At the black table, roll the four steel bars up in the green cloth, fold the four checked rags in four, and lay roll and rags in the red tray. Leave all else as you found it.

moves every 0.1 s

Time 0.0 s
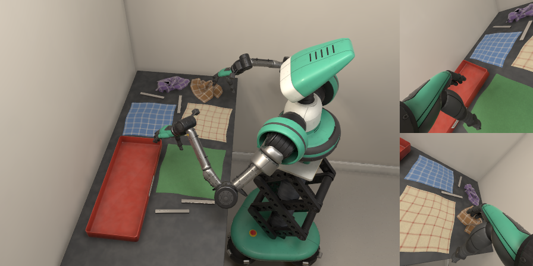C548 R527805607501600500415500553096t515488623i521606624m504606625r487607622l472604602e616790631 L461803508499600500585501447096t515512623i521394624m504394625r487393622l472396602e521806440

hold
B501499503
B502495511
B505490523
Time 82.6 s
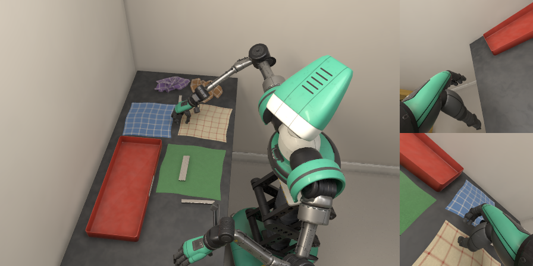C548 R470835577499600500400499507034t515522625i523571626m506571626r490540566l479539560e568751600 L489803376499600500599501515096t515512623i521394624m504394625r487393622l472396602e579806364

R496499558500499499500t500501500i500499500m500498500
R496498558500499499500
R496499557t500502500i500498500
R495499557500498500500i500499500
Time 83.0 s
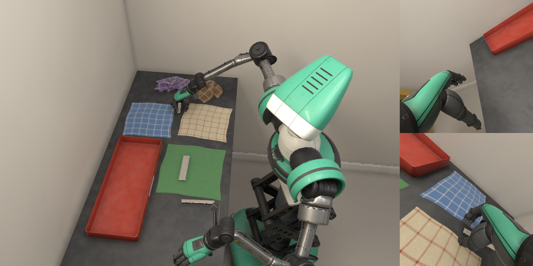C548 R469835597500600500400500506032t515523625i523570626m506570625r490540566l479539560e568748600 L489803376499600500599501515096t515512623i521394624m504394625r487393622l472396602e579806364

R495500553i500499500m500499500
R496504547500498500500
R497507537
R498511526
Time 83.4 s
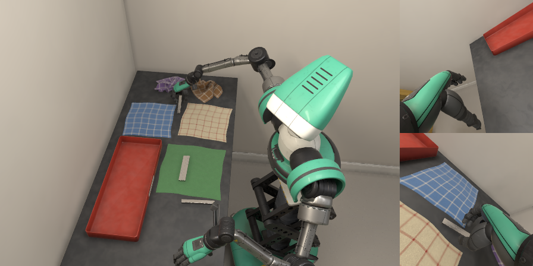C548 R467836616500600499400500504030t515524625i523569626m506569625r490540566l479539560e568756601 L489803376499600500599501515096t515512623i521394624m504394625r487393622l472396602e579806364

R498511515
R499509508
R500505503501500500500
hold
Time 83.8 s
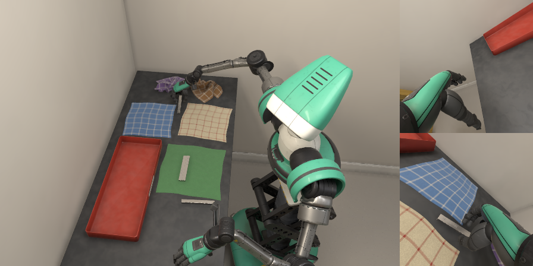C548 R467840621500600500400500504030t515524625i523569626m506569625r490540566l479539560e566761601 L489803376499600500599501515096t515512623i521394624m504394625r487393622l472396602e579806364

hold
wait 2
R500501500
R500504500
R500507500
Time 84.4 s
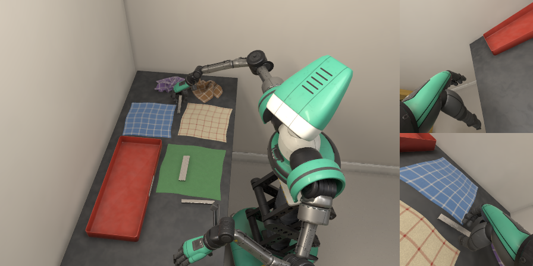C548 R467840621500600500400500504030t515524625i523569626m506569625r490540566l479539560e566761601 L489803376499600500599501515096t515512623i521394624m504394625r487393622l472396602e579806364

R500510500
R500511500
R500511500
R500508500
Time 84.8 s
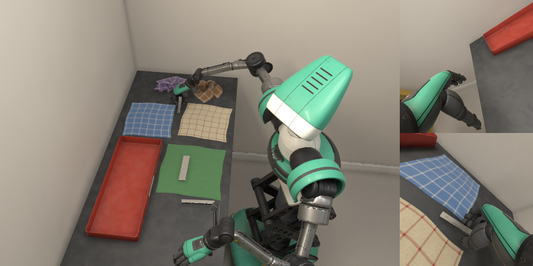C548 R467845621500600500400500504030t515524625i523569626m506569625r490540566l479539560e565764601 L489803376499600500599501515096t515512623i521394624m504394625r487393622l472396602e579806364

R500506500
R500504500
Rt500501499
hold
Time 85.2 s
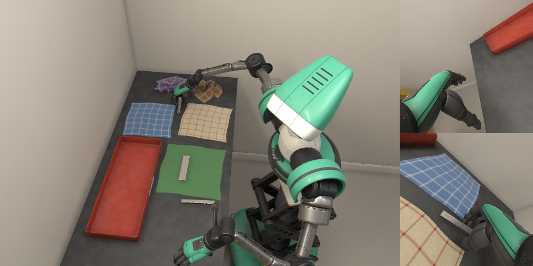C548 R467846621500600500400500504030t515524625i523569626m506569625r490540566l479539560e565765601 L489803376499600500599501515096t515512623i521394624m504394625r487393622l472396602e579806364

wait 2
Rt500503500i500497500m501497500
Rt500505500i500495500m501495500
Rm500495500
Rt500505500i500494500m499500500
